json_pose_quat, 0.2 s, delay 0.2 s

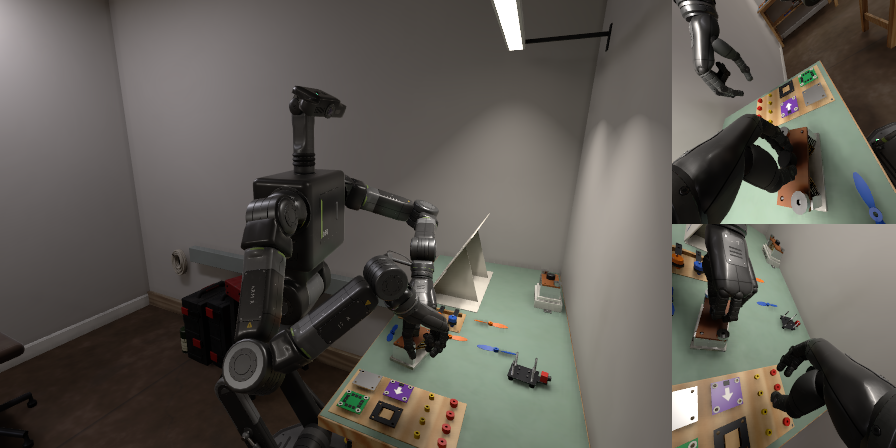R 373 -229 993, 0 0 -100, 77 64 0, 30, tips 15 24 124, 24 70 125, 6 69 125, -10 40 66, -21 39 60. L 329 -40 934, 0 0 -100, -12 99 0, 19, tips 15 -27 124, 24 -60 126, 6 -63 125, -10 -43 56, -22 -42 51. Base. Camera 437 -945 1463, -34 91 -25, 94 35 0
{"right": {"position": [0.373, -0.229, 0.993], "rotation": [0.002, 0.423, 0.906, 0.001], "gripper": 0.030, "thumb": [0.015, 0.024, 0.124], "index": [0.024, 0.070, 0.125], "middle": [0.006, 0.069, 0.125], "ring": [-0.010, 0.040, 0.066], "little": [-0.021, 0.039, 0.060]}, "left": {"position": [0.329, -0.040, 0.934], "rotation": [0.000, 0.062, -0.998, 0.002], "gripper": 0.019, "thumb": [0.015, -0.027, 0.124], "index": [0.024, -0.060, 0.126], "middle": [0.006, -0.063, 0.125], "ring": [-0.010, -0.043, 0.056], "little": [-0.022, -0.042, 0.051]}, "base": [0.000, 0.000, 0.000]}

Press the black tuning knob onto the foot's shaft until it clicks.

{"right": {"rotation": [0.003, 0.424, 0.906, 0.000], "ring": [-0.010, 0.040, 0.065]}, "left": {"position": [0.329, -0.040, 0.927], "gripper": 0.005, "thumb": [0.015, -0.041, 0.121], "index": [0.023, -0.054, 0.124], "middle": [0.006, -0.056, 0.123], "ring": [-0.011, -0.043, 0.056]}}
